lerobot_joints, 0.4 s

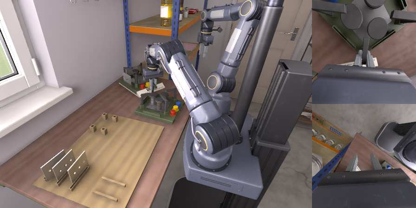R joints 46 -17 -5 101 -14 80 -85, 191 -484 1113, 0 0 -100, -58 82 0, 40. L joints -48 70 5 52 -18 75 7, 436 -236 954, 0 0 -100, 77 64 0, 11. Torso joints 514. Base. Camera 112 713 1482, 26 -80 -54, -95 -31 2
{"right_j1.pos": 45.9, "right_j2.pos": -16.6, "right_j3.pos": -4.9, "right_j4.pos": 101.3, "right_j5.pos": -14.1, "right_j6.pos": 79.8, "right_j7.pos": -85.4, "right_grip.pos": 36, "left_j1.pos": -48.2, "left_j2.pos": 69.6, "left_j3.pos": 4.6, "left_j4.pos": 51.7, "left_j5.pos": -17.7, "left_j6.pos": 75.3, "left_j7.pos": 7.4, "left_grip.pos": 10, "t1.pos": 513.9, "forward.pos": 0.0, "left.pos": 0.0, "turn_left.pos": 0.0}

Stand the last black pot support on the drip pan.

{"right_j1.pos": 45.9, "right_j2.pos": -16.6, "right_j3.pos": -4.8, "right_j4.pos": 101.3, "right_j5.pos": -14.1, "right_j6.pos": 79.8, "right_j7.pos": -85.3, "right_grip.pos": 36, "left_j1.pos": -48.1, "left_j2.pos": 70.1, "left_j3.pos": 4.5, "left_j4.pos": 52.1, "left_j5.pos": -17.8, "left_j6.pos": 74.4, "left_j7.pos": 7.4, "left_grip.pos": 0, "t1.pos": 513.9, "forward.pos": 0.1, "left.pos": 0.0, "turn_left.pos": 0.0}
